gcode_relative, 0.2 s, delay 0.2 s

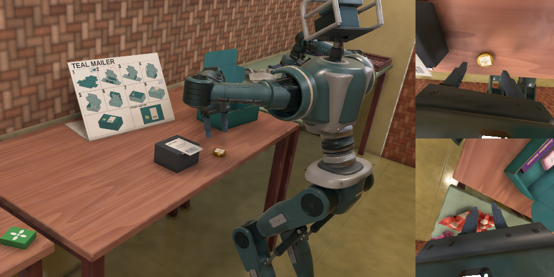R 370 -248 181, 22 3 -98, 55 82 15, 30. L 286 275 87, -27 0 -96, -1 -100 0, 76. Base. Camera -705 1386 723, 62 -67 -41, -70 -71 10

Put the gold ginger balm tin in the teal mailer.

T2 G91 G1 X-5.2 Y-2.0 Z-14.2 A0.4 B0.4 C0.1 S73.1
